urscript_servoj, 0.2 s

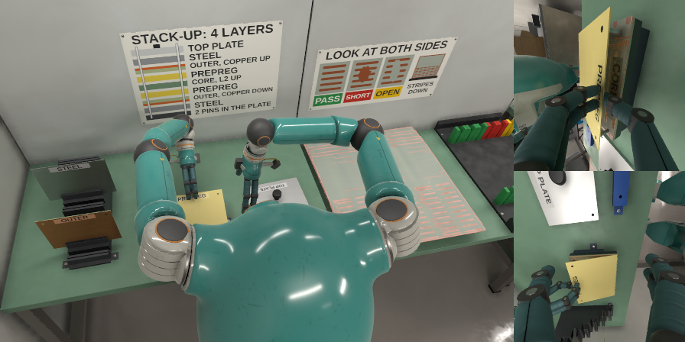R joints 87 31 -63 112 85 -89 -88, 342 50 185, -1 18 -98, -100 -8 -1, 126, tips 0 -75 146, 12 74 147, -12 74 147. L joints 88 31 -108 38 -42 112 24, 419 210 86, -81 -6 -58, 58 5 -81, 0, tips 0 8 146, 12 -7 146, -12 -7 146. Torso joints 478. Base. Camera -394 135 1115, 65 -11 -75, -13 -99 3
servoj([1.5235, 0.5468, -1.1079, 1.9576, 1.4811, -1.5472, -1.5357]) # right
rq_move(0) # right
set_thumb([0.000, -0.075, 0.146]) # right
set_index([0.012, 0.074, 0.147]) # right
set_middle([-0.012, 0.074, 0.147]) # right
servoj([1.5274, 0.5401, -1.8784, 0.6632, -0.7379, 1.9629, 0.4128]) # left
rq_move(255) # left
set_thumb([0.000, 0.008, 0.146]) # left
set_index([0.012, -0.007, 0.146]) # left
set_middle([-0.012, -0.007, 0.146]) # left
set_torso([0.478])
set_base([0.000, 0.000, 0.0000])

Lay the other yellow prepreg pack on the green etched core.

servoj([1.5265, 0.5377, -1.8786, 0.6583, -0.7397, 1.9615, 0.4102]) # left
set_thumb([0.000, -0.005, 0.139]) # left
set_index([0.012, 0.003, 0.142]) # left
set_middle([-0.012, 0.003, 0.142]) # left
set_base([0.000, 0.000, -0.0001])
